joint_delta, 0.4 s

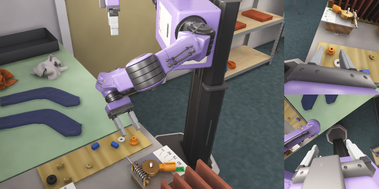R joints 136 8 81 93 102 105 -133, 352 70 364, 0 0 -100, 0 -100 0, 94. L joints 95 44 51 115 -39 -144 65, 330 329 55, -33 75 -58, 91 40 0, 51. Torso joints 728. Base. Camera 419 1063 749, -15 -80 -58, -98 18 0

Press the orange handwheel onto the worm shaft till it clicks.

R499500500501500498502500 L502507481449511558478500 T501
